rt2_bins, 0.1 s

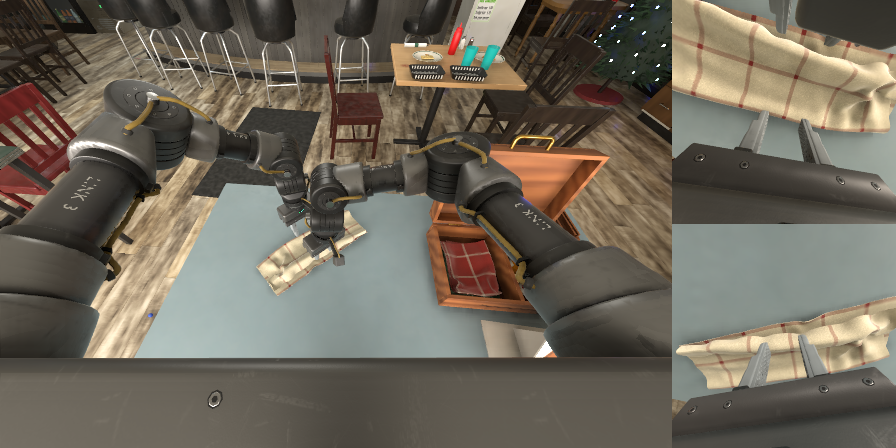R 456 40 55, 11 9 -99, -62 78 1, 40. L 542 108 55, -6 -5 -100, -62 79 0, 43. Base. Head 0 54. Camera 123 0 665, 58 0 -81, 0 -100 0

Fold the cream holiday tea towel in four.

0 128 128 125 128 128 128 163 128 128 124 128 128 128 156 128 128 128 128 128
